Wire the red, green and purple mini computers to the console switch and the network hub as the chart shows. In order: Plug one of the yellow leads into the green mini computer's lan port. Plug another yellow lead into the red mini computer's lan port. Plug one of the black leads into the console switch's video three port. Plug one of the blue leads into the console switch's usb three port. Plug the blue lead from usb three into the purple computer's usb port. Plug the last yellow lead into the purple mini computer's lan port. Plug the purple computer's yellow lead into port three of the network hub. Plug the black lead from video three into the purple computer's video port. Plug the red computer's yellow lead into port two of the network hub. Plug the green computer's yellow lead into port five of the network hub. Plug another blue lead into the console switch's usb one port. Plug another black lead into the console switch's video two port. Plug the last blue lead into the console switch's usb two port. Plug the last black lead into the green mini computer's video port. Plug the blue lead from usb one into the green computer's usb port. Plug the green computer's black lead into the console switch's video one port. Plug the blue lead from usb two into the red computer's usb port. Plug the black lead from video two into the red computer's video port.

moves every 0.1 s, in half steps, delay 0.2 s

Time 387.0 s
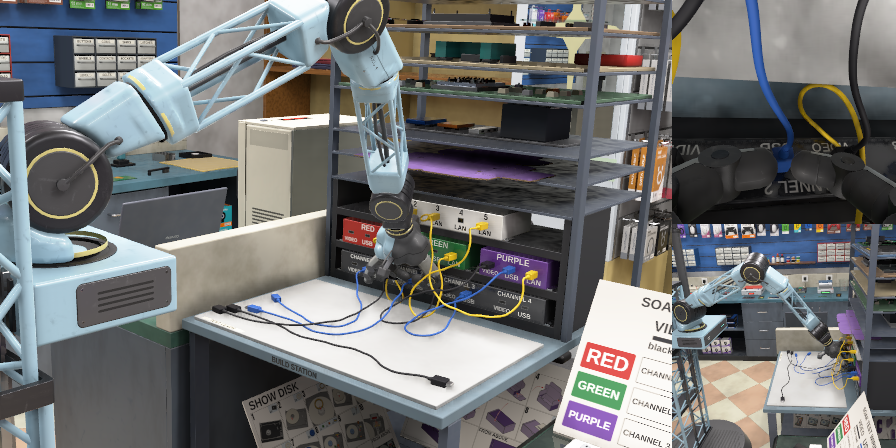C513 R544632681524579556417487554009t500483658i530595676m500515661r470596676e499491571

R498500499t500513493i500507496m500478486r500507496
Rt500504497i500517491m500491494r500517491
Rt500498499i500528482m500501498r500522486
Rt500498500m500502499r500522485
Rt500498500i500514489m500503499r500521483
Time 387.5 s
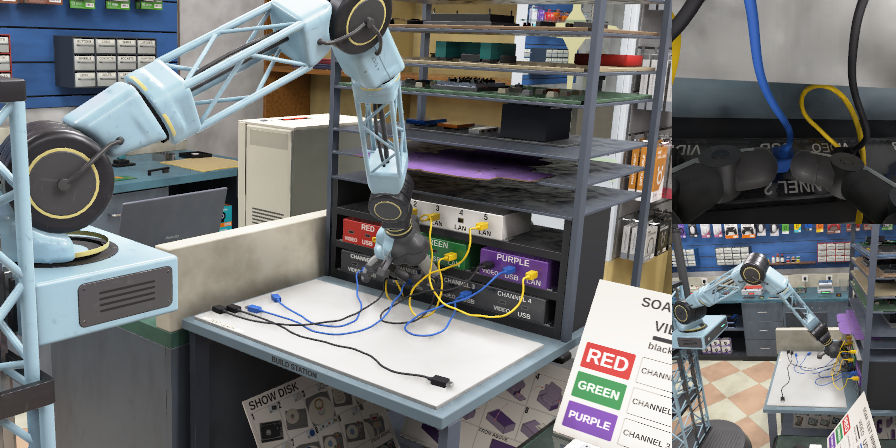C513 R544632681524579556417487554009t500483658i530611668m500515661r470608670e500491570

R498496499r500518484
R496492494t500498500
R492488488m500501500r500510490
R490482481t500495500m500504500r500509491
R487478478m500504500
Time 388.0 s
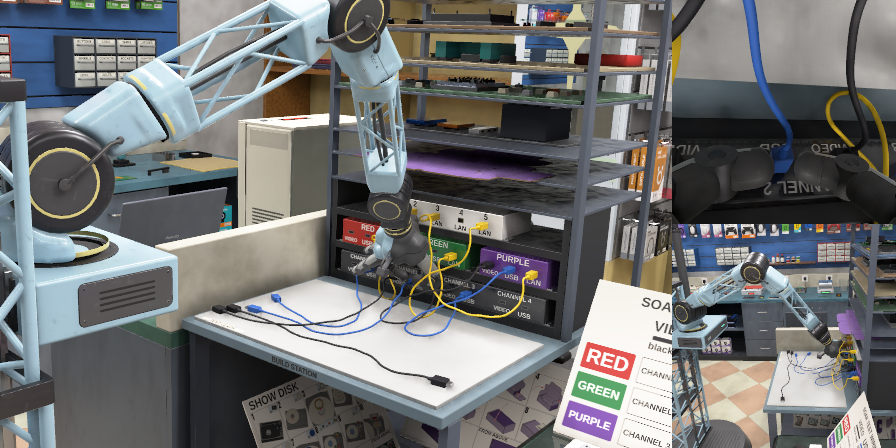C513 R544632680524580556417488554013t500481658i530624658m500517660r470625656e499491570

R483474472r500505494
R482472468r500502498
R487482478r500499500
R497494492501498503500r500499500
Rr500495505
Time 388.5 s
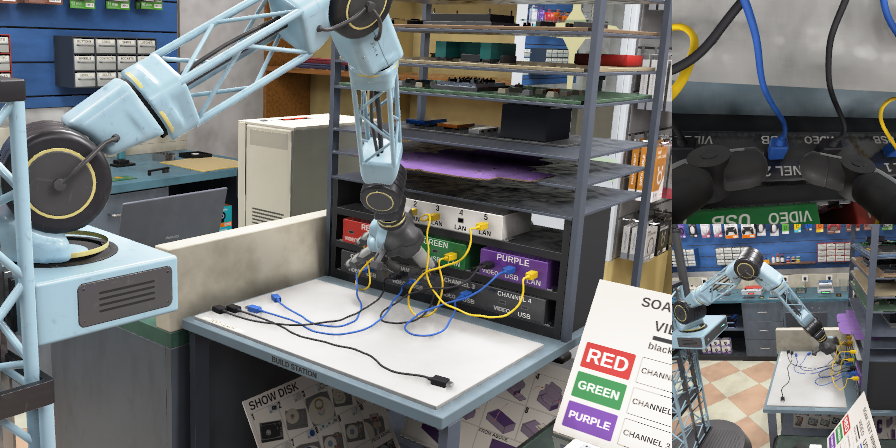C513 R540626673524579556417488554021t500477657i530624658m500521660r470631650e500485563

Rr500498502
R499500497r500499502
R497500497
R482494491
R464486482
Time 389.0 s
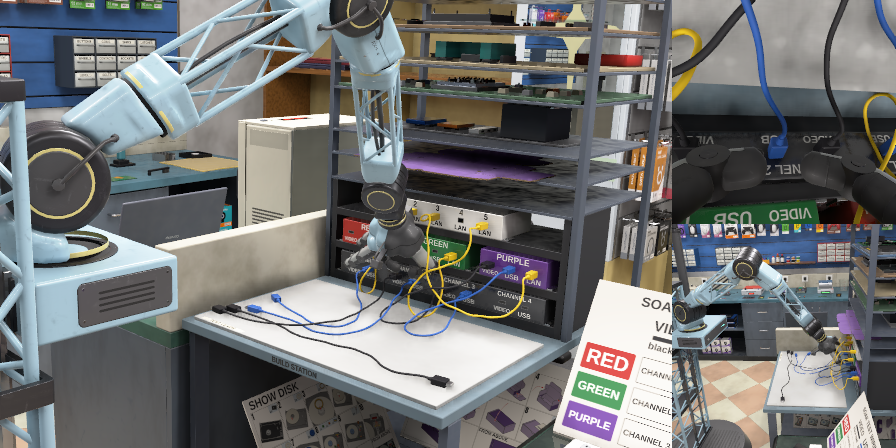C513 R539626673523579556416487553022t500476657i530624658m500521660r470626656e500485561

R453480471
R449478466e498474461
R449476455e496470454
R446474445e497468445
R446474434
